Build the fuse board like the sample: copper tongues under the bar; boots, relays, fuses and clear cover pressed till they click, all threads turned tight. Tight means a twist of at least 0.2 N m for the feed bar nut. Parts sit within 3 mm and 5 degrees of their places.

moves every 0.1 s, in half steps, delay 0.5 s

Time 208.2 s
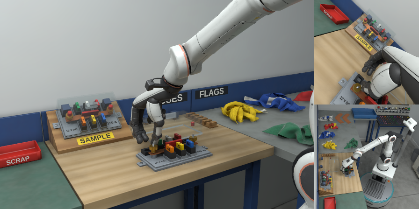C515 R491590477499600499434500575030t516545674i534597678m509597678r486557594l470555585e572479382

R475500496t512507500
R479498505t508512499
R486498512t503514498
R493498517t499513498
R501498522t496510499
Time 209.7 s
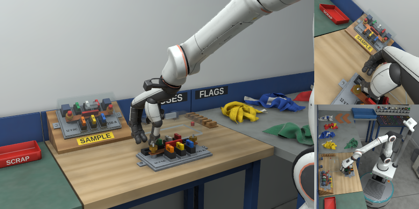C515 R490590477499600499434500575028t519547674i534597678m509597678r486557594l470555585e571479383

Rt510497501
R499500496t510501501
Rt510504500
Rt510506500
R497500494t510508499
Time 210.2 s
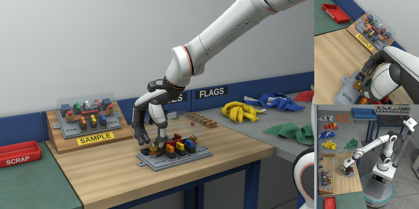C515 R492590475500600499434500575044t513531677i534597678m509597678r486557594l470555585e573479380

R492500487t510510499
R485500482t510512499
R481498483t510514498
R478496487t507516498
R475496498t503517497
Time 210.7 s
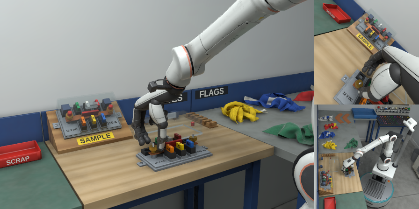C515 R492590474500600499433500575048t518527678i534597678m509597678r486557594l470555585e573479380

R477498506t498513498
R484500513t496507499
R490500516t494499500
R497498519t494493501
R503498520t495492501
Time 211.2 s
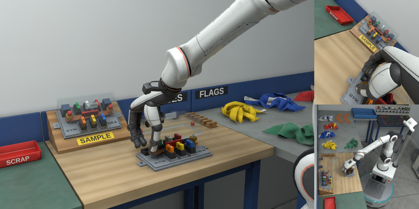C515 R488591470500600499434500575040t530535677i534597678m509597678r486557594l470555585e573479379

R511500519t496492501
R520500515t495492501
R526502508t494491501
R526502500t494489502
R525504490t495487502
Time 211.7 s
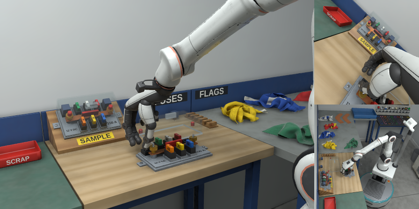C515 R485590474500600499434501575032t525543675i534597678m509597678r486557594l470555585e570479383

R522502483t498486502
R515504476t501486502
R506502473t504490502
R496500474t506496501
R491498479t506501501
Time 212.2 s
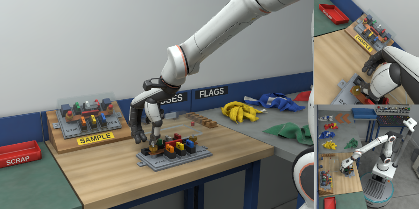C515 R490590478499600499434500575034t517541675i534597678m509597678r486557594l470555585e571479383

R483498484t505505500
R478500489t505508500
R477500497t503510499
R479500505t502511498
R484498513t500512498
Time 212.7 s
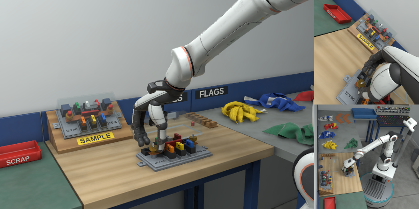C515 R491591472499600499434500575049t518526678i534597678m509597678r486557594l470555585e574479379

R489498518t498512498
R495498523t496510498
R506498523t494506499
R513500522t493501499
R519500515t494498500
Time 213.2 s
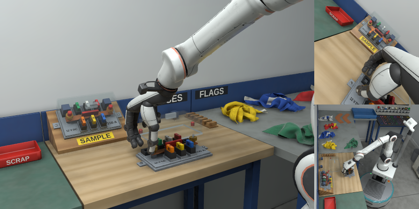C515 R486591471500600499434501575045t526530678i534597678m509597678r486557594l470555585e572479380

R524502509t496495501
R527500502t497493502
R523500492t499491502
R518502485t501490502
R513502480t503489502
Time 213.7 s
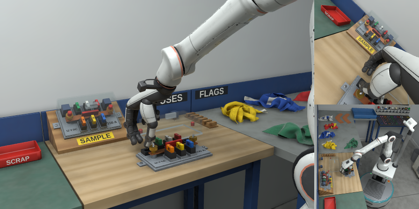C515 R487591477500600499434501575030t521545675i534597678m509597678r486557594l470555585e570479384

R506502475t504489502
R498500472t507491502
R492500473t509496501
R500498474t510501500
R513498478t507505499
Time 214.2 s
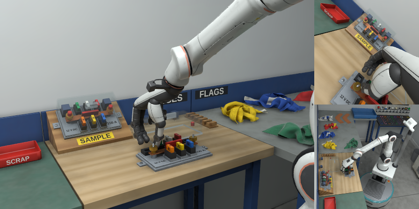C515 R491591476499600500434500575034t516541675i534597678m509597678r486557594l470555585e572479382

R512498486t502505499
Rt498505499
Rt497504500
R500500500
R502500500500498500500t499502500i500496500m500497500
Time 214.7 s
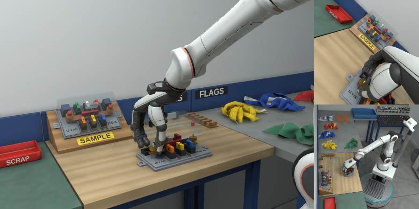C515 R492591470500600500434500575045t523530677i534597678m509597678r486557594l470555585e575478378

R504500497500486500500t499505500i500495500m500495500
R504500497500474500500i500495500
R504500497500470500500t500505500i500495500m500495500
R504502497500468500500t500505500i500495500m500495500
R506502497498464500500t500504500i500495500m500495500
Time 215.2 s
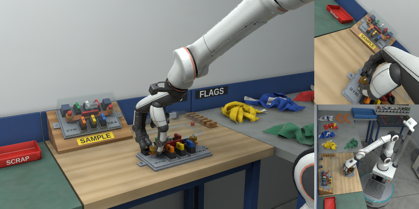C515 R493591469500600499434500575039t522536677i534596678m509597678r486557594l470555585e576478376

R506502497498460500500t500504500i500494500m500495500
R504500499500468502500t500504500i500494500m500495500
R502500500t500505500i500499500m500499500
Rt500501500i499497499
Rt501512496i498491497m499494497r500500498l500500498
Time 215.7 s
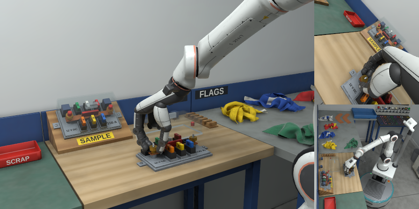C515 R494591468500600500417500556024t521543677i534588678m509589678r486557594l470555585e575478378

Rt502523492i497485495m499488495r500500496l501500496
Rt503531488i497481493m499484493r500500496
Rm499486494r500500496l501501496
Rm499486494r500500496l501501496
R500498500500510500500r500501496
R500498500500526500500r500501496l500501497
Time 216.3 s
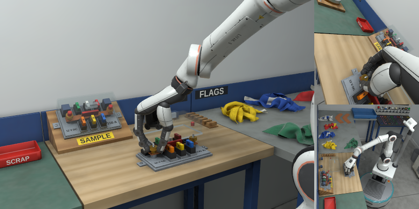C515 R494591468499600499408500540017t522547677i534585679m509586678r486557593l470555585e573479381

R500498498500534500500r500501496l500501497
R500498498500534498500
R500498500500534498500r499501497l500501497
R500498500502532500500
R500498498502530500500r499502498l500501498
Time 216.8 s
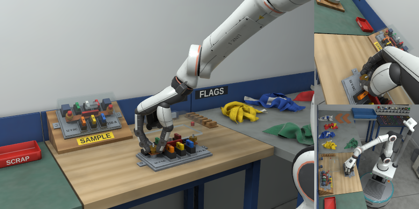C515 R494592468499600499410500543013t522549676i535583678m508584677r486557586l470557578e574479381

R500498500500530500500
R500498500500530500500
R500498500500530498500m500485493r500502498l500501499
R500498500500532498500
R500498500500534500500
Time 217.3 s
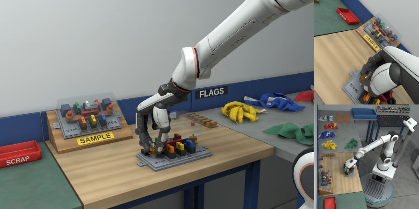C515 R494592467499600499428500569013t521549676i535583678m508584677r486558581l469558574e576478376

R500498500500534500500t508530489
R498498500500536498500
R498496500500532498500t510530489
R498496500502516500500
hold
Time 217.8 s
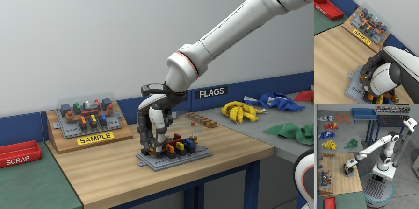C515 R494592467499600499450501587012t518549676i535582678m509584677r486561579l469560572e577478375

Rt511530488
hold
Rt507517495i497491497m499492497
Rt500502500i500499500m500499500
Rt500499500i500501500m500501500
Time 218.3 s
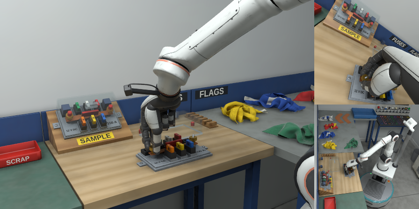C515 R494592467499600500475500597012t517549676i535582678m509584677r486561579l469560572e576478376

Rt500499500i500502500m500502500
R500498500t501499499i500502499m500502499
Rt501499500i500503500m500502500
Rt503496500i500506500m500505500r500499502l500499502
Rt504496500i499506500r500497509l501497506
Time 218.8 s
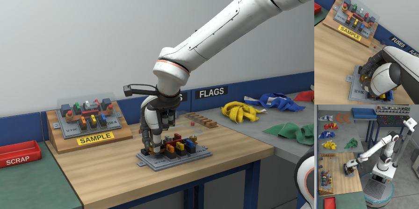C515 R494591467499600500475500597015t516547676i535582678m509585678r486561579l469560572e576478376

Rt504497500i499504500m500502500r500499507l502495506
Rt502500500r500499504l501499505
R502500500498496500500r500497505l500500504
R502500498498490500500r500497505l500500505
R502500498500482500500l501498504
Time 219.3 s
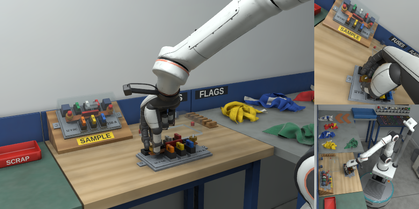C515 R494591468499600500475500597022t517544676i535586678m509588678r486561579l468560572e576478376

R502500500500474500500r500500503l501499503
R502498500500470500500r500501502
R502498500500470500500r500501502
R502498500500468502500
R502500500500468502500
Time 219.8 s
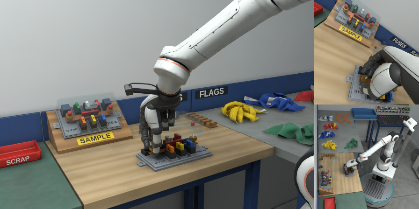C515 R494591467499600499471501596027t521542676i534590678m509590678r486556590l469556581e576478376

R502500500500470500500
R502500500500472500500
R502500500500472500500
R502500500498472500500
R500498500498472502500
